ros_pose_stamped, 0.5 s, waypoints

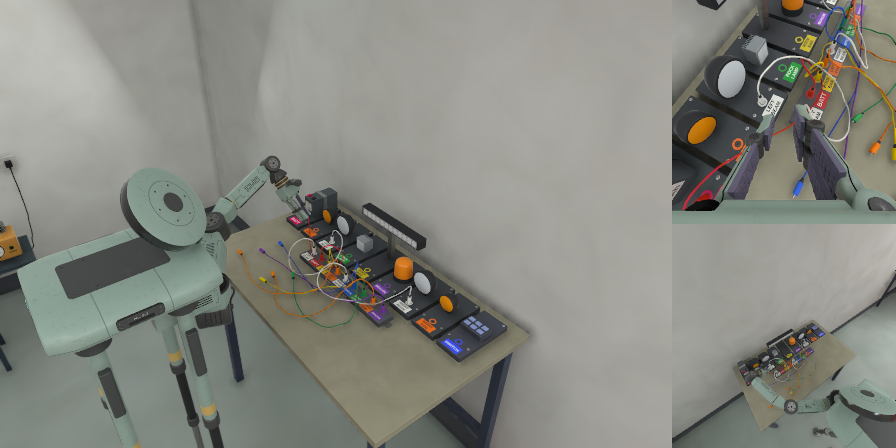R 782 301 176, 28 -55 -79, -90 -43 -1, 24. Base. Camera -176 -1238 1301, 49 68 -55, 80 -60 -1
pose: {position: {x: 0.7819, y: 0.3011, z: 0.1755}, orientation: {x: 0.798, y: -0.506, z: 0.280, w: 0.169}}
gripper: {position: 0.0244}
base: {forward: 0.0000, left: 0.0000, turn_left: 0.000}

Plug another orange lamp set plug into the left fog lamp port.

pose: {position: {x: 0.6195, y: 0.3879, z: 0.1481}, orientation: {x: 0.723, y: -0.680, z: 0.091, w: 0.080}}
